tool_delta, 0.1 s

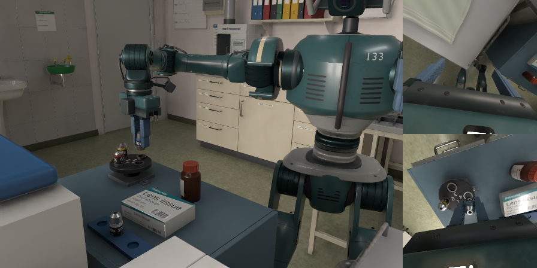R -152 268 806, -1 100 -1, 71 0 -70, 23. L 341 96 449, 0 100 0, -92 0 38, 110. Base. Camera 381, 0 30 96, 100 0 0

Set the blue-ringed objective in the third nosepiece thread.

R523465512500500475495 L500500500 B500500500
